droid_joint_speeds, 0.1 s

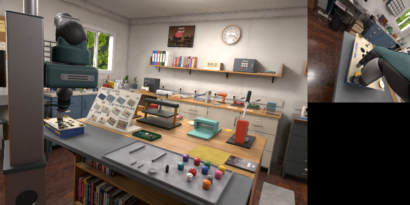R joints -83 67 126 -50 0, 95 396 80, 0 0 -100, 12 99 0, 19, tips 15 22 125, 15 69 125, 6 43 74. Torso joints 860. Base. Camera -138 -836 452, 58 80 -16, 82 -57 9

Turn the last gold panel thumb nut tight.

[0.15, -0.01, -0.03, 0.07, -0.04, 0.85, -0.014, -0.019, 0.008, 0.000, 0.000, 0.000, 0.000, 0.000, 0.000, 0.001, 0.000, 0.000, 0.00]
